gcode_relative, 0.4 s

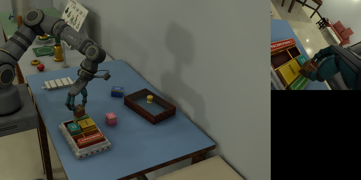R 313 -217 126, 1 0 -100, -95 -31 -1, 31, tips 13 16 104, 20 60 105, 5 60 105. Base. Camera 49 -1176 771, 41 76 -50, 89 -45 3

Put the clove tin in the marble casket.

G91 G1 X-19.3 Y14.9 Z-20.4 A-0.1 B0.3 C-8.1 S16.9
